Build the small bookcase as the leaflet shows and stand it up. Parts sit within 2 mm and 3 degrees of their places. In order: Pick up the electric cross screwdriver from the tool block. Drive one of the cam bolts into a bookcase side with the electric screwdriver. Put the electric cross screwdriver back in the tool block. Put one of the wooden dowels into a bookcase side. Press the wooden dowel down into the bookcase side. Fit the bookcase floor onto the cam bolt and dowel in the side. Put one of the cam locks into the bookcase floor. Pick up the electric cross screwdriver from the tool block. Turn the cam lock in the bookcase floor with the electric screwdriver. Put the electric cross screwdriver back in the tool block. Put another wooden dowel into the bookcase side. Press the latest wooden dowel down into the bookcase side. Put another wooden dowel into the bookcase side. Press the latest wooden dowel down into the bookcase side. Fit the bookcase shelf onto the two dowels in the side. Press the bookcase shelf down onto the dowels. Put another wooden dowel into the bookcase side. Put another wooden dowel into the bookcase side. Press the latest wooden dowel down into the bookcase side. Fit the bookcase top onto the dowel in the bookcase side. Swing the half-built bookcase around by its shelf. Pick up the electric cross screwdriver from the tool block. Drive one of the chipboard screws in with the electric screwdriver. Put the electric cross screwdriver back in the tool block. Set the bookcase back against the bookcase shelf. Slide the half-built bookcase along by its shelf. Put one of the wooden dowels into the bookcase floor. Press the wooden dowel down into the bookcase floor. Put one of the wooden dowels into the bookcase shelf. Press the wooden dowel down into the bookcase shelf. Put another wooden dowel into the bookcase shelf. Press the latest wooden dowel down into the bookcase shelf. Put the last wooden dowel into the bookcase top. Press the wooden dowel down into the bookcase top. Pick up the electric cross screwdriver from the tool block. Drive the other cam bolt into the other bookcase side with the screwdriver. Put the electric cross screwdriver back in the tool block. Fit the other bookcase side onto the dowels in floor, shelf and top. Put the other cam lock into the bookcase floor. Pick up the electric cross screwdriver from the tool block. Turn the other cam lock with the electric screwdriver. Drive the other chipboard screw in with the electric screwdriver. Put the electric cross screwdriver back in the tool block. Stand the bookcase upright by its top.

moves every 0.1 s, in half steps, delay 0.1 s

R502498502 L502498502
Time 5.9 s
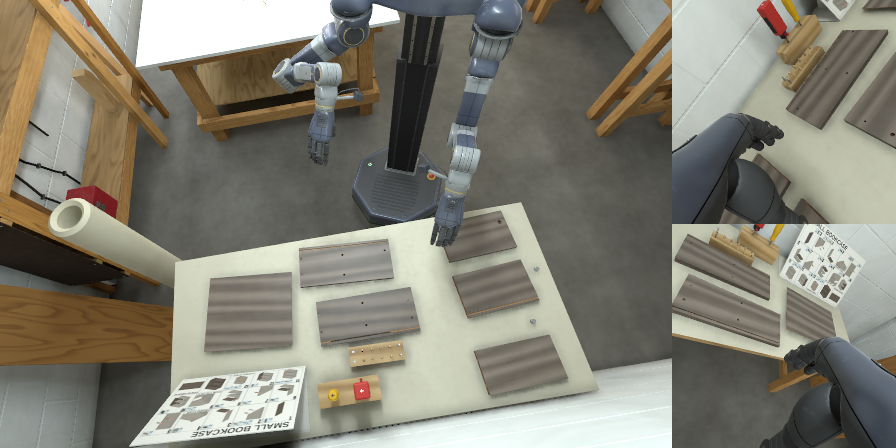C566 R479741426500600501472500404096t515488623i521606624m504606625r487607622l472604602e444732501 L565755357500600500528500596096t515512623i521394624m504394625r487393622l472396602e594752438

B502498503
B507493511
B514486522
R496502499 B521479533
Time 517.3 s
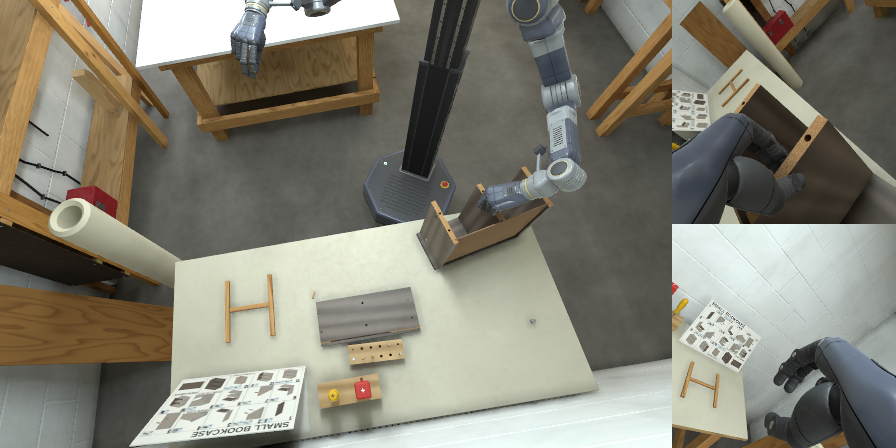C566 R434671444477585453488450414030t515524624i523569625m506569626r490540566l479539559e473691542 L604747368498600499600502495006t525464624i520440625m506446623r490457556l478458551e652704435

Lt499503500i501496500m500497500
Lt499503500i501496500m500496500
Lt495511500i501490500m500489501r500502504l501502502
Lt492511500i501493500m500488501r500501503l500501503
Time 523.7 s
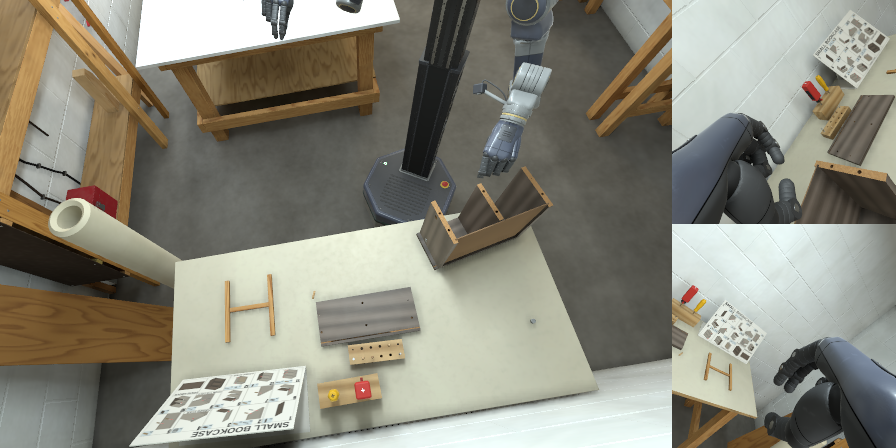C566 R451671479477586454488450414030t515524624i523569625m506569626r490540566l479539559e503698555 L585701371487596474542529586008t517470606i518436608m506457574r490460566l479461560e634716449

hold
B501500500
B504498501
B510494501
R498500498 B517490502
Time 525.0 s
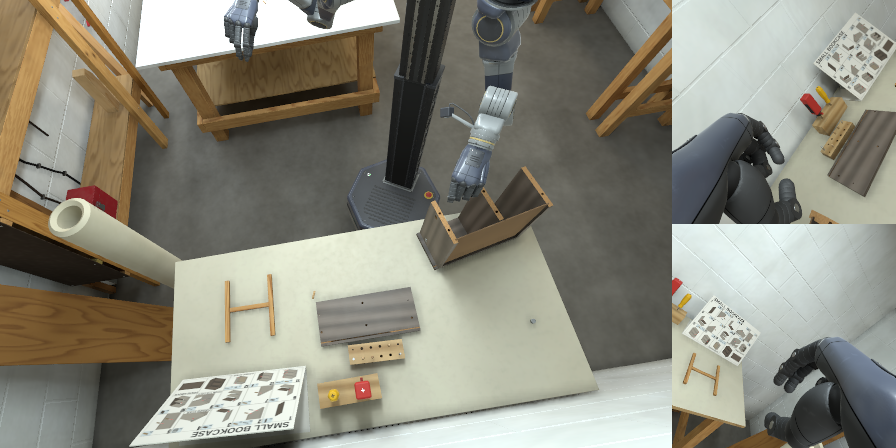C566 R423671455478586453491450414030t515524624i523569625m506569626r490540566l479539559e469698530 L559701351488596474540529587008t517470606i518436608m506457574r490460566l479461560e604716428

B557468507
B559467507
B561466507
B563465508
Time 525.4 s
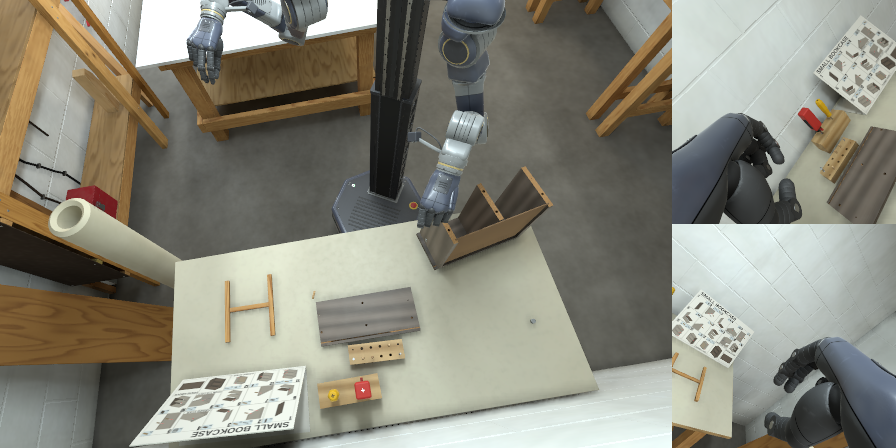C566 R399671435479586453493450413030t515524624i523569625m506569626r490540566l479539559e444698511 L538701334489596473538529588008t517470606i518436608m506457574r490460566l479461560e581716411

B563465508
B562465508
B561466507
B560467507
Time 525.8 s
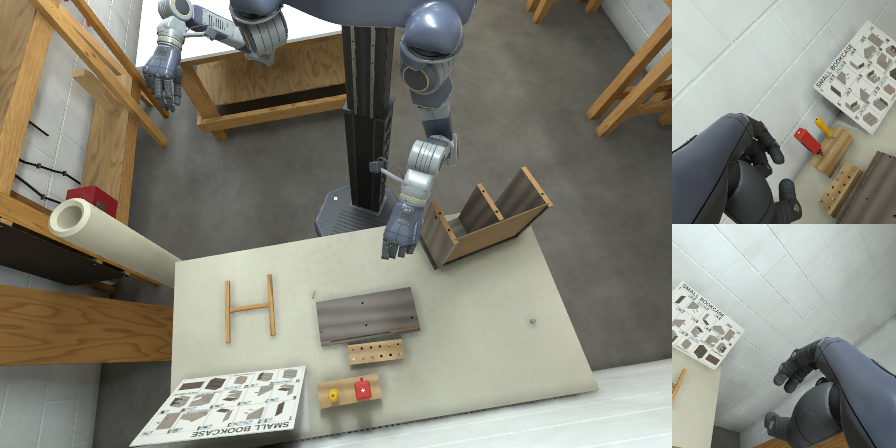C566 R375672412480586452495451413030t515524624i523569625m506569626r490540566l479539559e418698490 L516701314489596473536529589008t517470606i518436608m506457574r490460566l479461560e557716394

B558468507
B556469507
B553470507
B549472506
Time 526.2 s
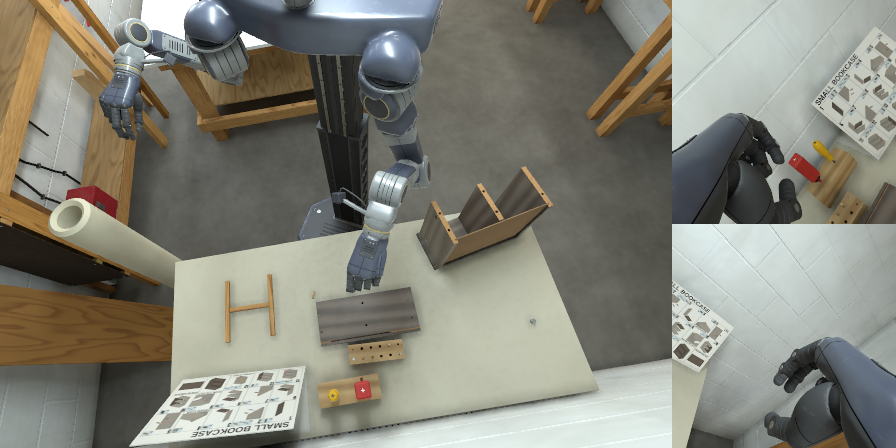C566 R353672392481586452496451413030t515524624i523569625m506569626r490540566l479539559e395698470 L496701297490596473534529590008t517470606i518436608m506457574r490460566l479461560e536716377

B544475506
B540478505
B535480504
B530483503
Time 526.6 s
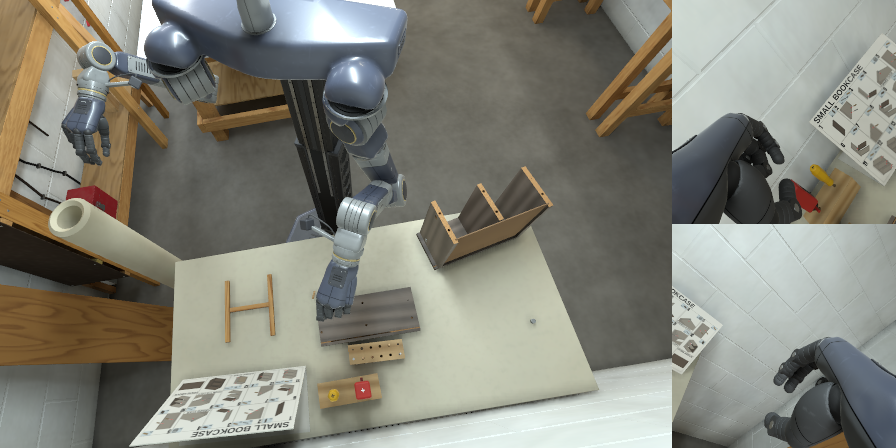C566 R337672375482586452498451413030t515524624i523569625m506569626r490540566l479539559e379698456 L481701283491596473533529590008t517470606i518436608m506457574r490460566l479461560e521716365

B524486503
B519490503
B513493502
B507496501
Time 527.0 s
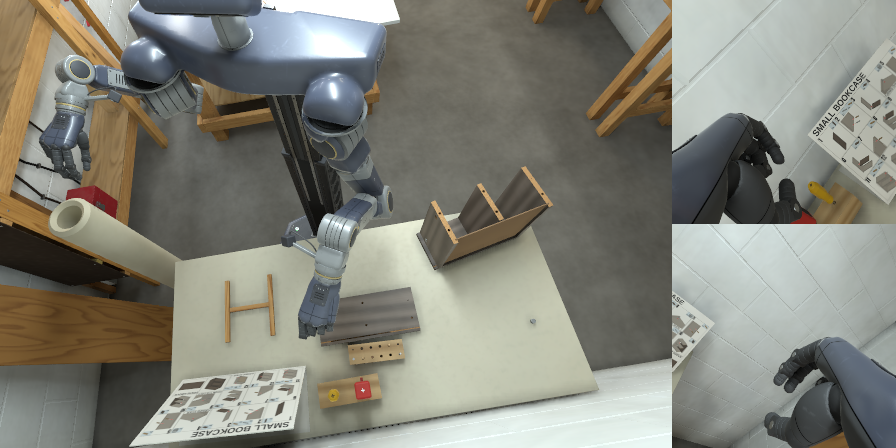C566 R328672367483586452499451413030t515524624i523569625m506569626r490540566l479539559e371698448 L474701276491596473532529590008t517470606i518436608m506457574r490460566l479461560e514716359

hold
hold
hold
hold
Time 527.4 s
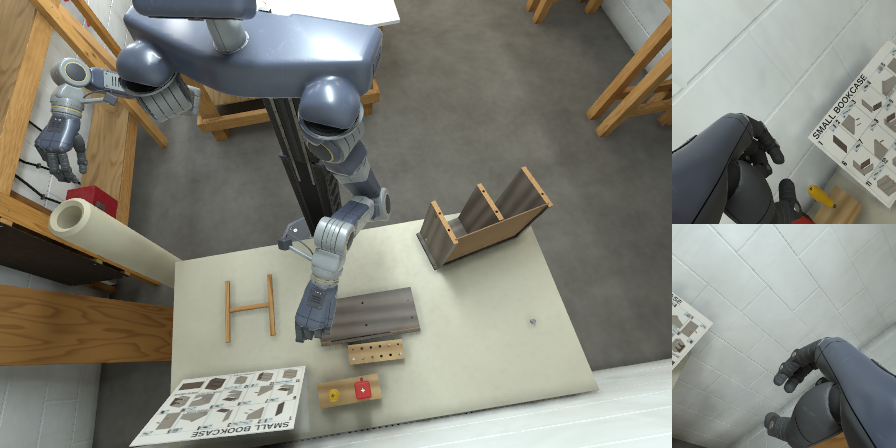C566 R328671367483586451499450413030t515524624i523569625m506569626r490540566l479539559e370698448 L474701275491596473531529590008t517470606i518436608m506457574r490460566l479461560e513716358

hold
hold
hold
hold
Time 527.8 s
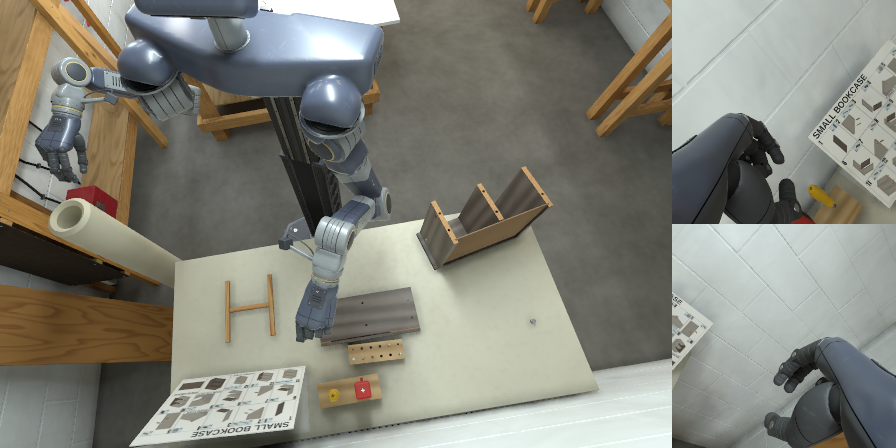C566 R328672366483586451499451413030t515524624i523569625m506569626r490540566l479539559e370698448 L474701275491596473532529590008t517470606i518436608m506457574r490460566l479461560e514716358

hold
L497508506501508494500
L489520510502518488500
L485528510504526483500
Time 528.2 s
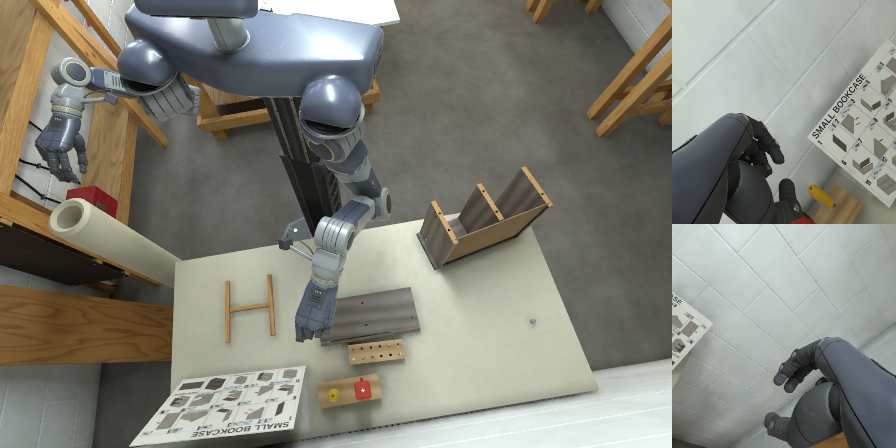C566 R328671366483586451499451413030t515524624i523569625m506569626r490540566l479539559e370698448 L473702276493596474536527589008t517470606i518436608m506457574r490460566l479461560e514716358

L482532513504530481500
L480532515503530479500
L482532515505530479500
L482534515505532479500
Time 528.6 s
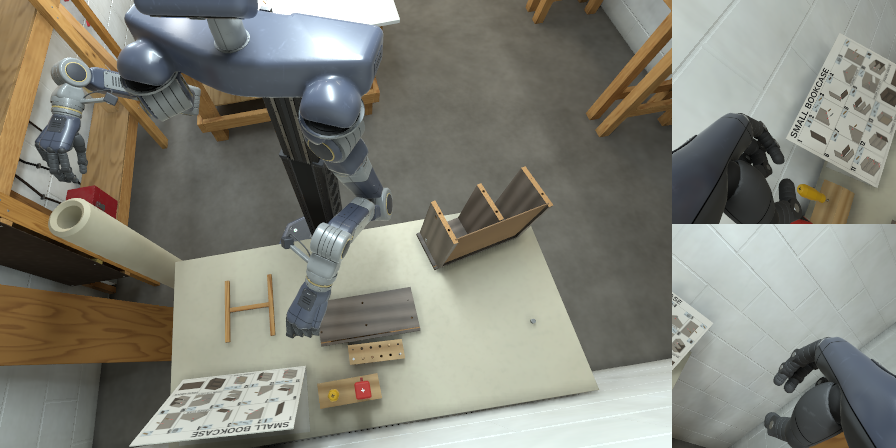C566 R328671366483586451499451413030t515524624i523569625m506569626r490540566l479539559e370698448 L469710278502597477558518579008t517470606i518436608m506457574r490460566l479461560e516715357

L482534515506532481500e520492487
L482532515504532481500e520490487
L482532517504530481500e515492490
L482532519502532482500e513494490
